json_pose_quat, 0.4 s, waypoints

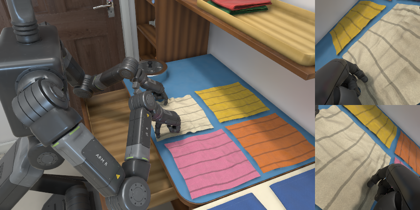R 418 -100 775, 1 0 -100, 100 7 1, 48, tips 17 2 124, 15 87 125, 6 44 75, -10 40 66, -22 39 59. L 435 94 775, 2 -1 -100, -98 19 -2, 48, tips 17 -3 124, 15 -87 125, 6 -43 74, -10 -40 66, -21 -39 59. Base. Camera 150 -773 1470, 25 75 -61, 94 -34 -3
{"right": {"position": [0.418, -0.100, 0.775], "rotation": [0.004, 0.683, 0.731, 0.004], "gripper": 0.048, "thumb": [0.017, 0.002, 0.124], "index": [0.015, 0.087, 0.125], "middle": [0.006, 0.044, 0.075], "ring": [-0.010, 0.040, 0.066], "little": [-0.022, 0.039, 0.059]}, "left": {"position": [0.435, 0.094, 0.775], "rotation": [0.004, -0.635, 0.773, -0.007], "gripper": 0.048, "thumb": [0.017, -0.003, 0.124], "index": [0.015, -0.087, 0.125], "middle": [0.006, -0.043, 0.074], "ring": [-0.010, -0.040, 0.066], "little": [-0.021, -0.039, 0.059]}, "base": [0.000, 0.000, 0.000]}

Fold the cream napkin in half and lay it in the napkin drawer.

{"right": {"position": [0.426, -0.101, 0.774], "rotation": [0.007, 0.683, 0.730, 0.007], "gripper": 0.027, "thumb": [0.015, 0.010, 0.124], "index": [0.015, 0.079, 0.125], "ring": [-0.010, 0.041, 0.066], "little": [-0.021, 0.039, 0.060]}, "left": {"position": [0.443, 0.094, 0.774], "rotation": [0.005, -0.635, 0.772, -0.009], "gripper": 0.026, "thumb": [0.015, -0.010, 0.124], "index": [0.015, -0.079, 0.125], "middle": [0.007, -0.043, 0.075], "ring": [-0.010, -0.040, 0.067]}}
